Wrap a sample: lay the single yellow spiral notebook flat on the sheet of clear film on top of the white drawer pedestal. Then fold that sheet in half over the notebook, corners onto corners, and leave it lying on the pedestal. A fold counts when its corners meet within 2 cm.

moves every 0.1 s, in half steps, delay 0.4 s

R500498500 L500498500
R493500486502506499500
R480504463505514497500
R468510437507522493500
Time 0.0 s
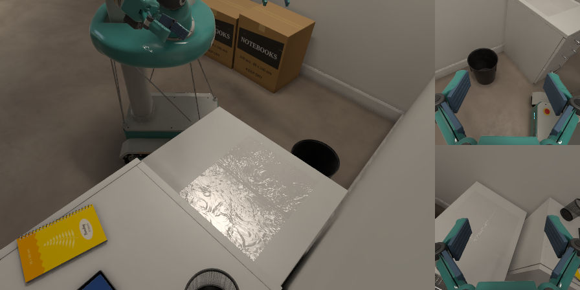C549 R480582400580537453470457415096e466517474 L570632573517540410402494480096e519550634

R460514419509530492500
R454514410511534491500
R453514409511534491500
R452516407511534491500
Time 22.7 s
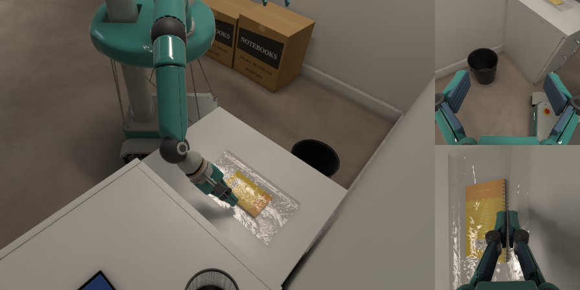C549 R517674349565575486438541433001e472591417 L570632573517540410402494479096e519550634

R493496493500500500500
R490492492500500500529
R492476491499500503500
R494458492496500505519
R498442494494500506500
R503436498494500506528
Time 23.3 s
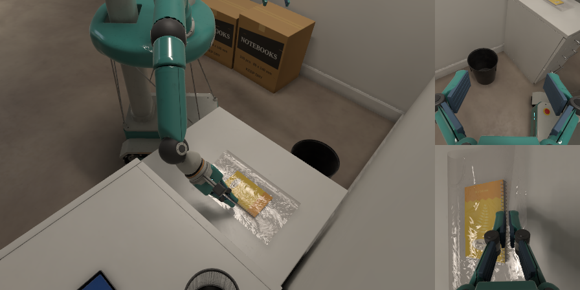C549 R516673347565575486438541433019e471592417 L570632573517540410402494479096e519550634

R514426500494498509500
R524420503492498513540
R528418505490500514531
R529422507489500512528
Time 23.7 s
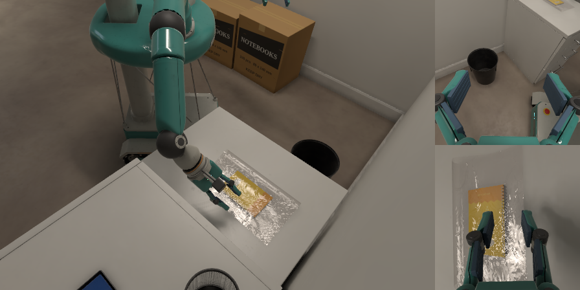C549 R515662346562577483437536431043e471582418 L570632573517540410402494479096e519550634

R522438504492498510500
R515456504496498508500
R508478502
hold
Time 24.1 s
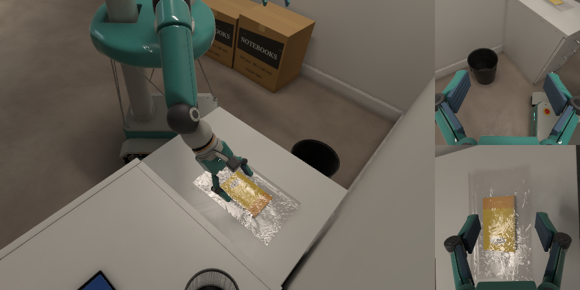C549 R520647347555580479435526429088e476566423 L570632573517540410402494479096e519550634

R500498500
hold
hold
hold
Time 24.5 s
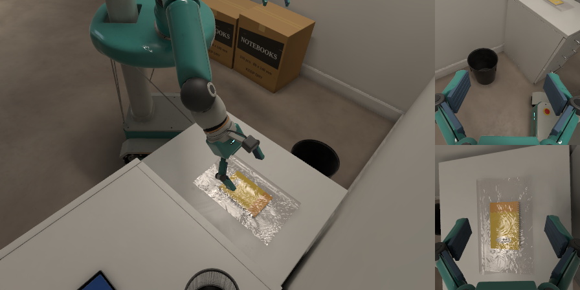C549 R523639347552582476434521428096e477562425 L570632573517540410402494479096e519550634

hold
hold
hold
hold
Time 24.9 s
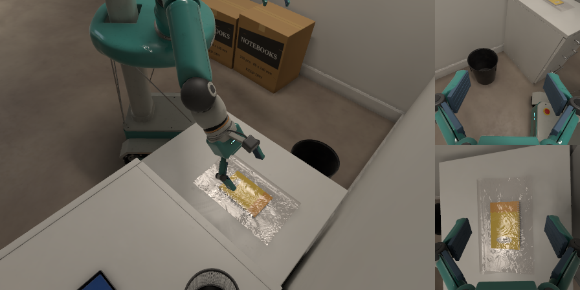C549 R523639347552582477434521428096e477562425 L570632573517540410402494479096e519550634

hold
hold
hold
hold
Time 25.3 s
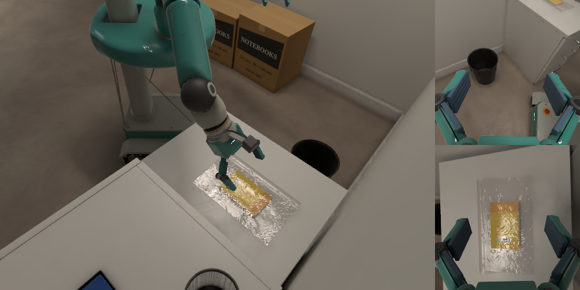C549 R523639347552582476434521428096e477562425 L570632573517540410402494479096e519550634

done
